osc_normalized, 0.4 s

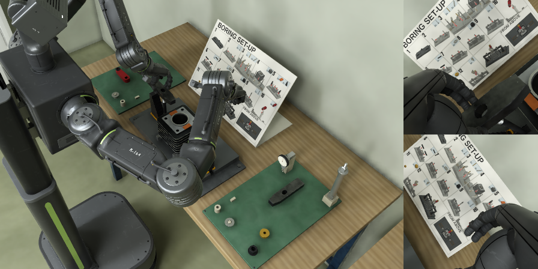R 472 -306 259, 0 0 -100, 94 34 0, 44, tips 12 11 105, 20 68 106, 6 68 105, -8 34 55, -18 33 50. L 388 -53 195, -4 0 -100, -100 0 4, 27, tips 13 -20 104, 20 -59 105, 6 -59 105, -8 -36 47, -18 -35 43. Base. Camera -137 -958 1162, 40 51 -76, 79 -61 0

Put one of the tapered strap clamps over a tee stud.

[0.000, 0.000, 0.000, 0.000, 0.000, 0.000, -0.10, 0.000, 0.000, 0.000, 0.000, 0.000, 0.000, 0.000, 0.000, 0.000, 0.000, 0.000, 0.000, 0.000, 0.000, 0.000, 0.003, -0.003, -0.045, -0.011, -0.016, -0.001, 0.70, 0.000, 0.000, 0.000, 0.000, 0.000, 0.000, 0.000, 0.000, 0.000, 0.000, 0.000, 0.000, 0.000, 0.000, 0.000, 0.000, 0.000, 0.000]
